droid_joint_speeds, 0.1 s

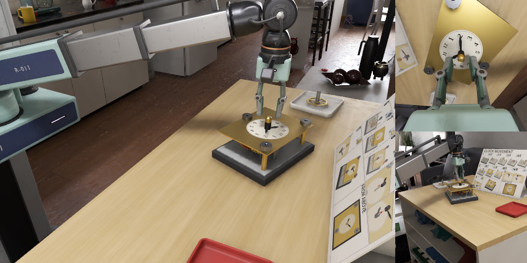R joints -20 103 166 174 0 -102 98, 784 267 134, 0 0 -100, -98 -21 0, 32. Torso joints 558. Base. Camera 996 -444 489, -44 75 -50, 87 50 -1

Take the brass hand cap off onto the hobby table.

[0.00, -0.02, -0.002, -0.002, 0.00, 0.02, 0.00, 0.66, 0.000, 0.000, 0.000, 0.00]
